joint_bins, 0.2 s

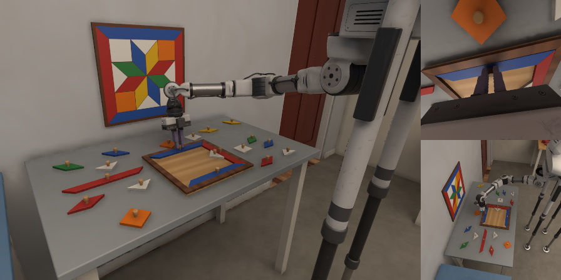R joints 18 74 -88 79 -95 95 62, 738 226 37, -21 0 -98, -1 -100 0, 12. Torso joints 646. Base. Camera -56 736 449, 70 -60 -38, -64 -77 3

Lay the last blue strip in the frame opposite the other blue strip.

128 128 128 127 128 128 128 60 128 128 128 128
